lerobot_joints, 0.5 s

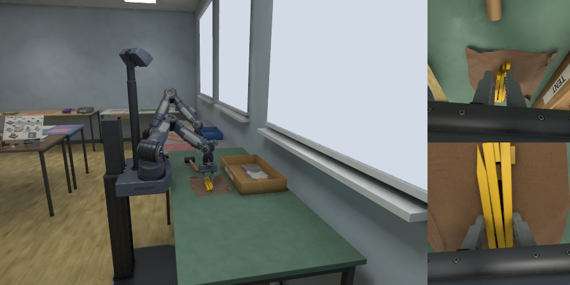R joints -70 92 -74 111 -99 -64 53, 403 -63 30, 0 0 -100, -100 -1 0, 40. L joints 30 28 36 121 -23 38 -69, 382 136 140, 1 -39 -92, 100 1 0, 20. Torso joints 595. Base. Camera 144 -1588 688, 19 95 -25, 98 -19 0
{"right_j1.pos": -69.7, "right_j2.pos": 91.9, "right_j3.pos": -74.4, "right_j4.pos": 110.5, "right_j5.pos": -99.0, "right_j6.pos": -63.6, "right_j7.pos": 53.3, "right_grip.pos": 36, "left_j1.pos": 29.9, "left_j2.pos": 28.3, "left_j3.pos": 36.0, "left_j4.pos": 120.5, "left_j5.pos": -22.6, "left_j6.pos": 37.6, "left_j7.pos": -68.9, "left_grip.pos": 18, "t1.pos": 594.9, "forward.pos": 0.0, "left.pos": 0.0, "turn_left.pos": 0.0}

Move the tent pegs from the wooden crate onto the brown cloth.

{"right_j1.pos": -69.9, "right_j2.pos": 92.1, "right_j3.pos": -74.1, "right_j4.pos": 110.9, "right_j5.pos": -98.3, "right_j6.pos": -62.9, "right_j7.pos": 52.9, "right_grip.pos": 31, "left_j1.pos": 29.9, "left_j2.pos": 28.3, "left_j3.pos": 36.0, "left_j4.pos": 120.5, "left_j5.pos": -22.7, "left_j6.pos": 37.6, "left_j7.pos": -68.9, "left_grip.pos": 18, "t1.pos": 594.9, "forward.pos": 0.0, "left.pos": 0.1, "turn_left.pos": 0.0}
